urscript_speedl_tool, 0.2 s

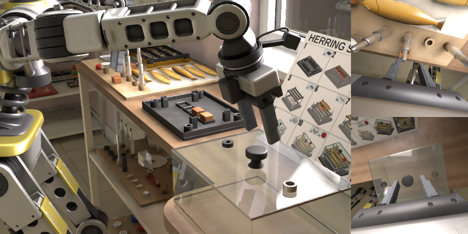R 134 336 783, 27 95 14, 44 0 -90, 55. L -217 464 1652, -18 98 -10, 43 -1 -90, 46. Base. Camera 539, -1 37 93, 100 3 0

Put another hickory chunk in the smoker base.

speedl(in_tool([0.000, 0.000, 0.000, 0.00, 0.00, 0.00]), a=5) # right
rq_move(128) # right
speedl(in_tool([0.000, -0.062, 0.035, 0.00, 0.00, 0.00]), a=5) # left
rq_move(149) # left
set_base([0.000, 0.000, 0.00])
